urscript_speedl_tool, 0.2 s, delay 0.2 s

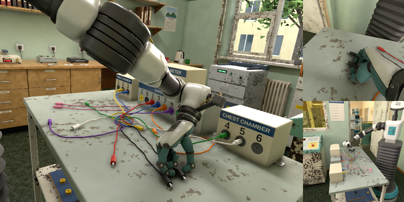R 92 311 442, 19 90 -39, -90 0 -45, 10, tips 18 29 106, 17 65 108, 6 43 74, -10 40 66, -21 39 60. Base. Camera 1109, 2 27 96, 100 -8 0

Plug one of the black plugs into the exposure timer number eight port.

speedl(in_tool([-0.002, 0.000, 0.003, 0.00, 0.00, 0.00]), a=5)
rq_move(245)
set_thumb([0.001, 0.023, 0.001])
set_index([0.007, -0.027, 0.000])
set_middle([0.000, 0.000, 0.000])
set_ring([0.000, 0.000, 0.000])
set_little([0.000, 0.000, 0.000])
set_base([0.000, 0.000, 0.00])
